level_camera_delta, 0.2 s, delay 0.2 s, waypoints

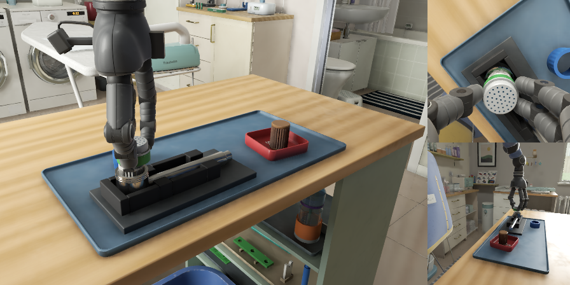R -107 219 457, 0 100 3, -2 -3 100, 37, tips 0 -30 177, 15 29 178, -15 29 178. Camera 321, 1 42 91, 100 -2 0

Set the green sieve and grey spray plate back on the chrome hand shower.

R496507500500501500486t500508498i500494498m500493498
